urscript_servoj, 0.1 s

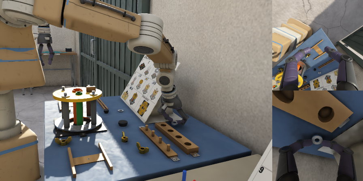R joints 77 31 -103 57 -44 -9 23, 576 -334 12, 41 3 -91, -6 100 0, 22, tips 0 -21 130, 0 17 130. L joints 129 47 -118 130 -74 20 20, 307 300 221, 0 0 -100, 86 50 0, 38, tips 0 28 146, 0 -27 146. Torso joints 547. Base. Camera -174 -821 367, 70 68 -24, 70 -71 3
servoj([1.3486, 0.5494, -1.8053, 1.0004, -0.7747, -0.1489, 0.3973]) # right
rq_move(211) # right
set_thumb([0.000, -0.021, 0.130]) # right
set_index([0.000, 0.017, 0.130]) # right
servoj([2.2524, 0.8159, -2.0628, 2.2766, -1.2981, 0.3460, 0.3522]) # left
rq_move(178) # left
set_thumb([0.000, 0.028, 0.146]) # left
set_index([0.000, -0.027, 0.146]) # left
set_torso([0.547])
set_base([0.000, 0.000, 0.0000])

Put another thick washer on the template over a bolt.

servoj([1.3716, 0.5665, -1.7958, 1.0325, -0.8036, -0.1561, 0.4076]) # right
rq_move(241) # right
set_thumb([0.000, -0.018, 0.129]) # right
set_index([0.000, 0.014, 0.129]) # right
set_base([0.000, 0.000, -0.0002])
